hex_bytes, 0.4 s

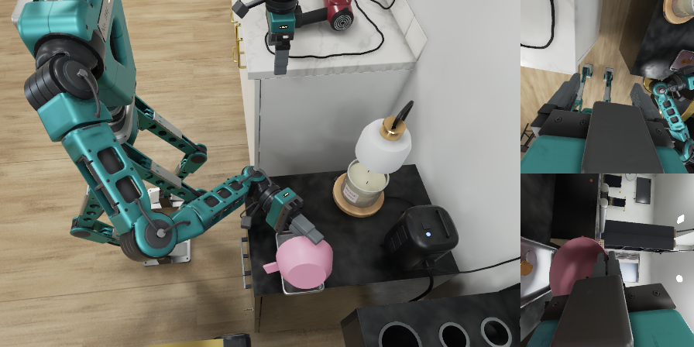R 132 731 284, 68 -3 -73, 19 -96 21, 7. L 49 554 679, 0 100 0, 11 0 -99, 94. Camera 868, 1 85 53, 100 -2 0

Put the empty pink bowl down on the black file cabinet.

76C899835A1288DA05FF1800800800800800800000
